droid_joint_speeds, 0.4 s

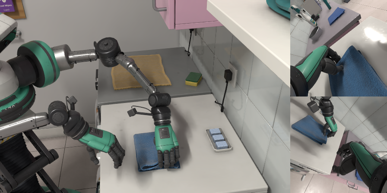R joints 108 23 -88 81 -95 61 -161, 605 36 146, 1 0 -100, 74 67 1, 44, tips 15 17 124, 21 76 125, 4 76 126, -13 77 122, -28 79 109. L joints -67 140 59 65 131 -42 -37, 675 225 27, 0 0 -100, -72 70 0, 12, tips 15 -31 125, 21 -57 127, 4 -59 126, -12 -60 122, -28 -61 109. Torso joints 198. Camera 1142 -403 786, -55 65 -53, 78 62 -5

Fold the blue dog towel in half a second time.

[0.00, 0.00, 0.00, 0.00, 0.00, 0.00, 0.00, 0.54, 0.000, 0.000, 0.000, 0.000, 0.000, 0.000, 0.000, 0.000, 0.000, 0.000, 0.000, 0.000, 0.000, 0.000, 0.000, 0.06, -0.01, -0.10, 0.03, 0.08, 0.03, -0.04, 1.00, 0.000, -0.009, -0.002, 0.000, 0.014, -0.004, 0.000, 0.013, 0.000, 0.000, 0.015, 0.000, 0.002, 0.019, 0.000, 0.000]
